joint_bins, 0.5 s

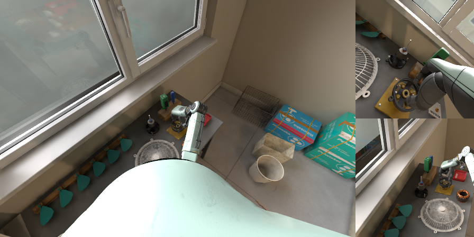R joints 21 17 85 33 -84 -61, 626 -81 112, 2 1 -100, 75 66 2, 24, tips 20 26 149, 19 86 150, 8 52 89, -13 48 80. Torso joints 766. Base. Head -8 56. Camera 101 -9 935, 56 -7 -83, -13 -99 0

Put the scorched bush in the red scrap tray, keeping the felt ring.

128 127 112 129 141 119 36 127 130 128 129 125 128 128 128 129 128 128 129 128 128 128 128 128 128
